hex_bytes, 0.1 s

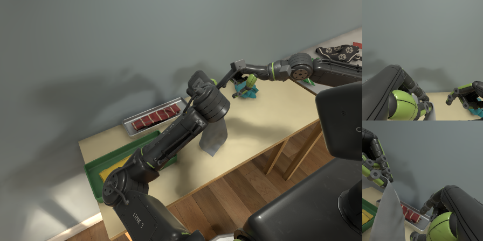R 163 490 595, -58 80 -13, -66 -38 65, 21, tips 15 22 125, 15 72 125, 6 43 74, -10 40 66, -21 39 60. L 92 431 541, 47 69 56, 64 18 -75, 0, tips 14 -38 125, 16 -52 126, 6 -45 63, -10 -43 56, -22 -42 51. Base. Camera 1515, -2 74 68, 100 2 0

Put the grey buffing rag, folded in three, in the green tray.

7E88027C3800800800C9A800800800800800800800800800800800800800800800800800800800800800FFF800800800800800800800800800800800800800800800800800800
